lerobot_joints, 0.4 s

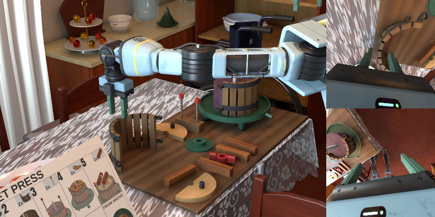R joints 151 28 -89 99 -57 101 -105, 419 -100 418, 0 0 -100, 0 -100 0, 110. L joints -51 108 71 54 98 -86 -89, 473 687 168, 0 -1 -100, -94 -35 0, 44. Torso joints 406. Base. Camera -948 1366 906, 78 -47 -42, -52 -85 -3
{"right_j1.pos": 151.3, "right_j2.pos": 27.9, "right_j3.pos": -89.5, "right_j4.pos": 99.4, "right_j5.pos": -56.7, "right_j6.pos": 100.8, "right_j7.pos": -105.1, "right_grip.pos": 100, "left_j1.pos": -51.4, "left_j2.pos": 108.2, "left_j3.pos": 70.7, "left_j4.pos": 53.5, "left_j5.pos": 98.0, "left_j6.pos": -86.0, "left_j7.pos": -88.6, "left_grip.pos": 40, "t1.pos": 405.5, "forward.pos": 0.0, "left.pos": 0.0, "turn_left.pos": 0.0}

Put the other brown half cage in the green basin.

{"right_j1.pos": 151.2, "right_j2.pos": 28.0, "right_j3.pos": -89.5, "right_j4.pos": 99.5, "right_j5.pos": -56.7, "right_j6.pos": 100.7, "right_j7.pos": -105.1, "right_grip.pos": 100, "left_j1.pos": -50.8, "left_j2.pos": 110.5, "left_j3.pos": 60.5, "left_j4.pos": 51.9, "left_j5.pos": 104.3, "left_j6.pos": -79.4, "left_j7.pos": -89.6, "left_grip.pos": 40, "t1.pos": 406.1, "forward.pos": 0.0, "left.pos": -0.1, "turn_left.pos": 0.0}
